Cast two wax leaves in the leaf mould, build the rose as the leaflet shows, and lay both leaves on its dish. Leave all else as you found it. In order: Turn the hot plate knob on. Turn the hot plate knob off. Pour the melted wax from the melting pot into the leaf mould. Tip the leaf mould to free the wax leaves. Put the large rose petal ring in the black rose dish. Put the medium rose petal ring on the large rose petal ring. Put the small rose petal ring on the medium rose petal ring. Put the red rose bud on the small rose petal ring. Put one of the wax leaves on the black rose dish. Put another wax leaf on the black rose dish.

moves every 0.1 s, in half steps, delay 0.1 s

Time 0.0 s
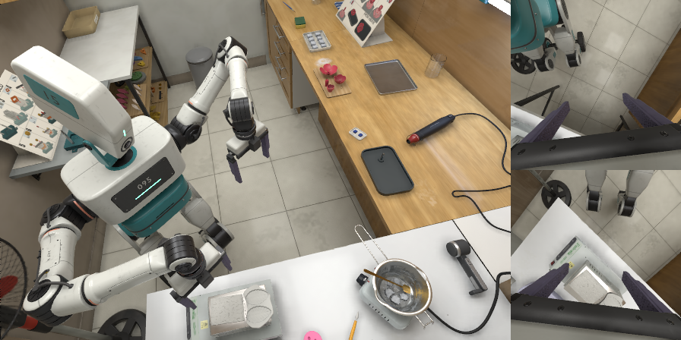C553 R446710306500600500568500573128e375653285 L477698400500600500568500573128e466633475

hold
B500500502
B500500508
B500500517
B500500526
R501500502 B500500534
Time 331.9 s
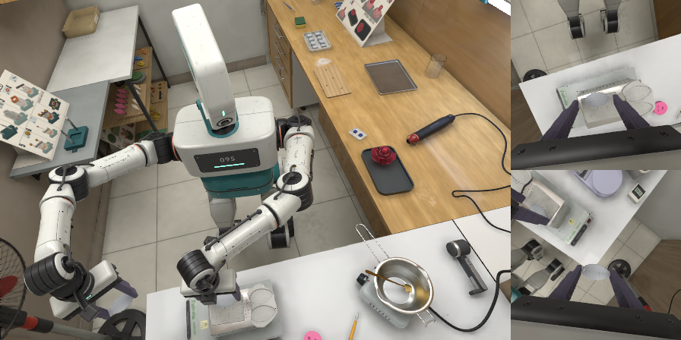C553 R392691291500600500423500436068e360643356 L454714298500600500600500507082e510656348

L502506499500490500500
L502518499e502502499
L500528500e503504498
L500522500
L500512500
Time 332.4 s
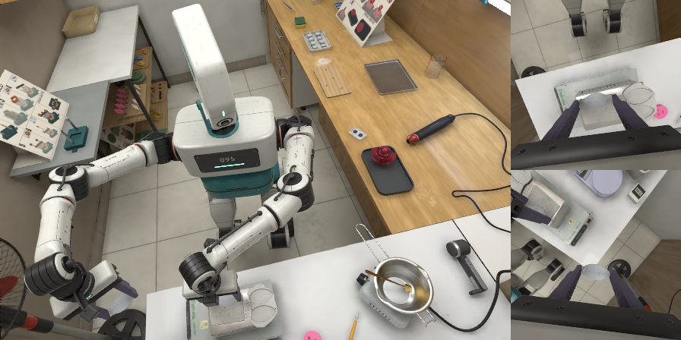C553 R392691291500600500423500436068e360643356 L454718298500600500599500511078e510657348

L500504500500498500500
hold
hold
L500502500502500499497
hold
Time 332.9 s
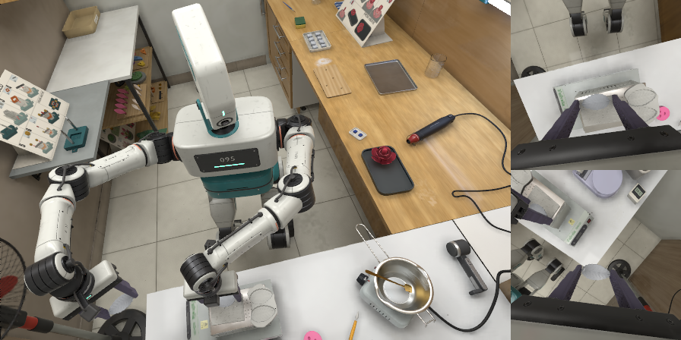C553 R392691291500600500423500437068e360643356 L454719298500600500599500512078e510657348

L500502500500500500500
L503502501500500500497
hold
L500502500500500500497
L500502500
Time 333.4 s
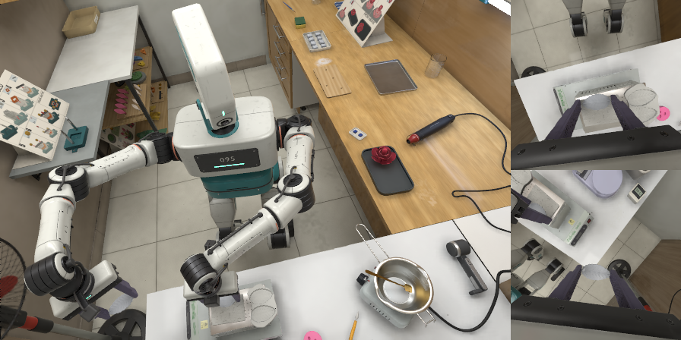C553 R392691291500600500423500437068e360643356 L454719298500600500599500512072e510657347

L500502500500500500497
hold
L500502500500500500497
hold
L500502500502500499497
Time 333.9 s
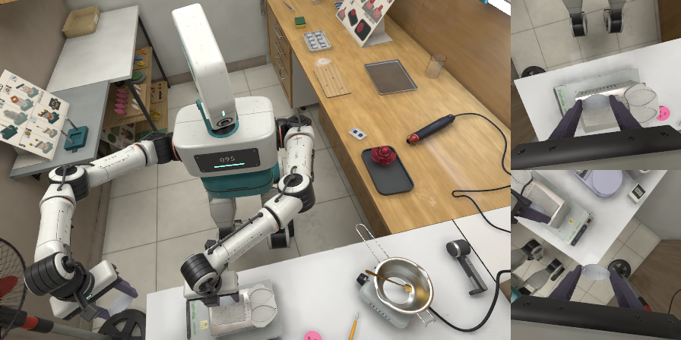C553 R392691291500600500423500437068e360643356 L454719298500600500599500512064e511657347

hold
L500494500500500500500
L502482499
L504462500500506500500
L507448500500512500500
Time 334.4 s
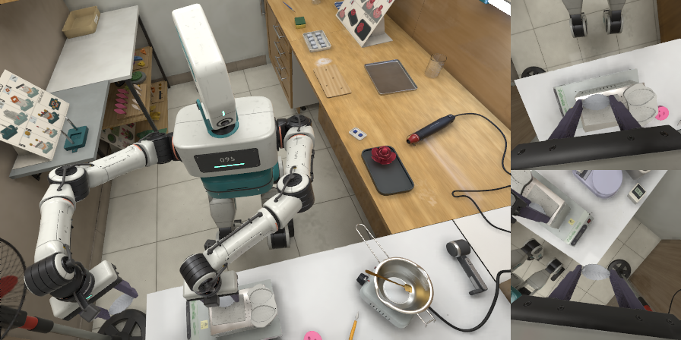C553 R392691290500600500423500437068e360643356 L455717298500600500599500512064e510656348

L515448497500520500500
L523456495500528500500
L526460495500532500500
L526462495500532500500
L526460495500532500500
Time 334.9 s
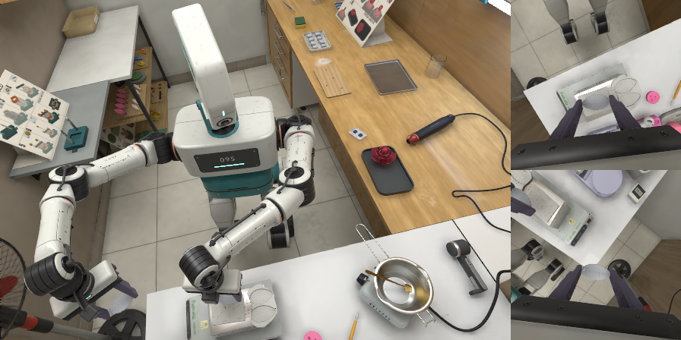C553 R392691291500600500423500437068e360643356 L460704297500600500599500487064e512651349

L527460494500532500500
L526462495500532500500
L523464495500530500500
L519472497499524498500e499482506
L513482499501516497500
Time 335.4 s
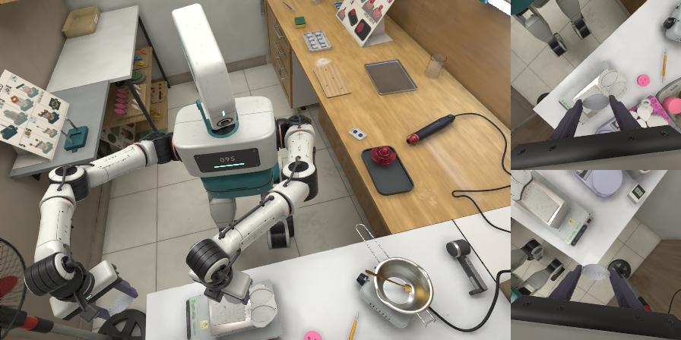C553 R392691291500600500423500437068e360643356 L466694296499600500592501461064e513648351

L506490498502508499500
L502498499500502500500
L500500500
hold
hold
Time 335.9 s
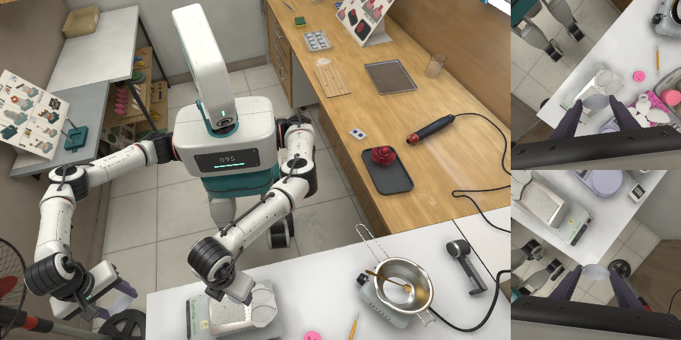C553 R392691291500600500423500437068e360643356 L468691295500600500589500454064e512646351

B499500505
B498500515
B498500525
R502498499500498500500 L503500501 B497500534
R503500498 B496500543
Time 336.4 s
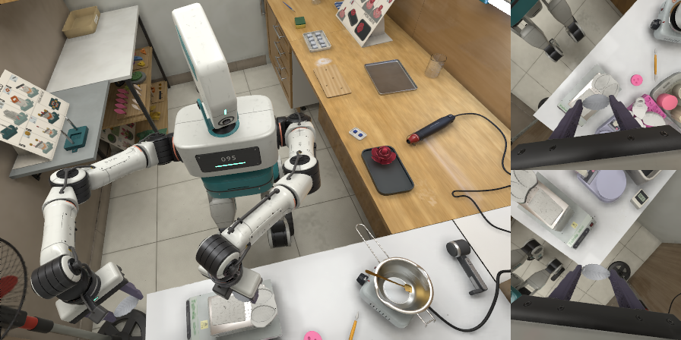C553 R398691289500600500425500433068e364643352 L473691297500600500591500457064e516646354

L503500501 B494500552
B494500560
B493499566
B493499571
R500500500 B493499574
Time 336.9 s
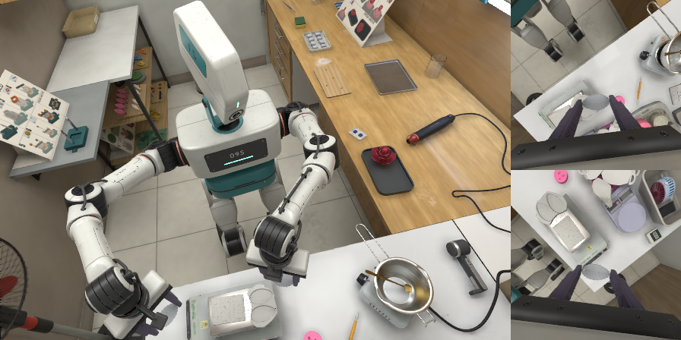C553 R428691282500600500441500419068e382643338 L501691306500600500597500477064e530646371

B492500577
B492500578
R501498502 B492499578
R500500500499500498500 B492499577
L500500500 B493500574
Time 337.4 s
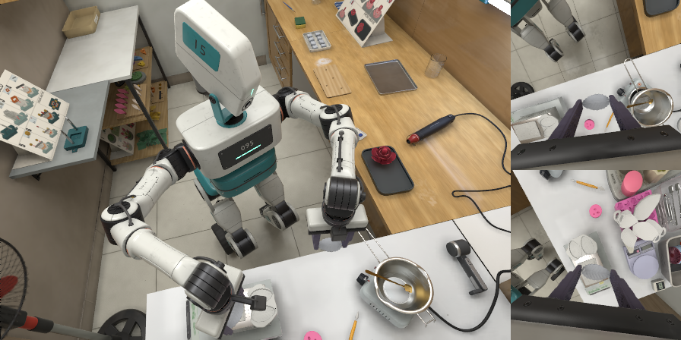C553 R472691285500600500468500405068e411643324 L534691328500600500600500507064e543646399

B493500570
B493499565
B494499558
B495500550
R499500498 L499500498 B496500542
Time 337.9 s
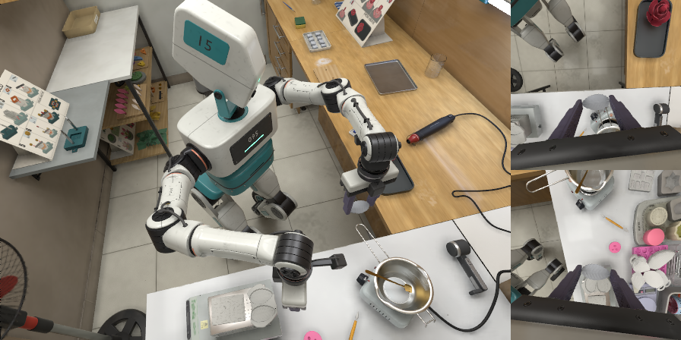C553 R511691299500600500495500400068e443643319 L559691358500600500594500534064e548646431

B497500533
B498500524
R499500498 L499500498 B499500514
R497500499 L499500498 B500500507
B504500511
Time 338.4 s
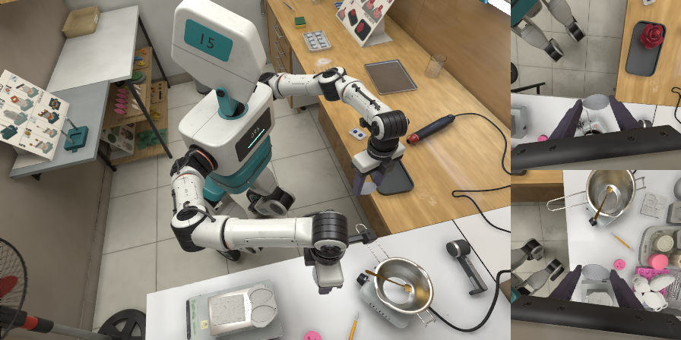C553 R523691306500600500505500400068e452643320 L565691369500600500590500543064e547646438

B510500526
R506502501 B516501542
L504502502 B520501554
R504500502 B523501563
L501500502 B525501569
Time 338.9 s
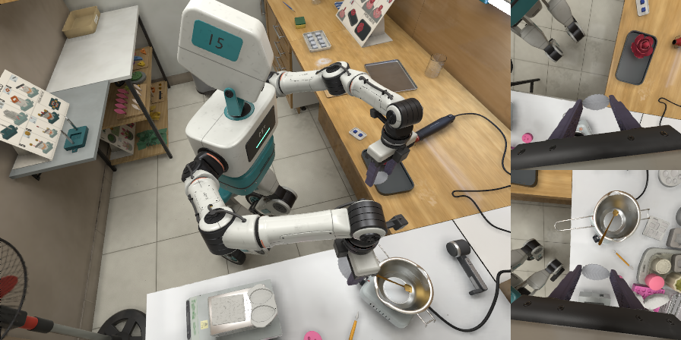C553 R544691312500600500517500401068e471643317 L578691380500600500585500553064e552646447

B526502570
B525502567
B523501560
B519501551
B514501539
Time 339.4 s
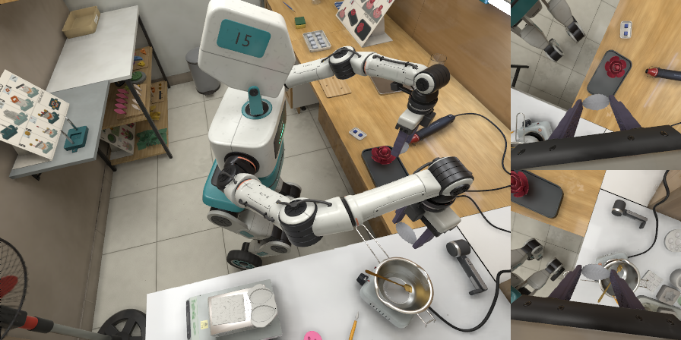C553 R590691336500600500543500410068e521643323 L604691411500600500567500574064e561646470

L497500499 B508500524
R496498498 L498498497
hold
R498500497
hold
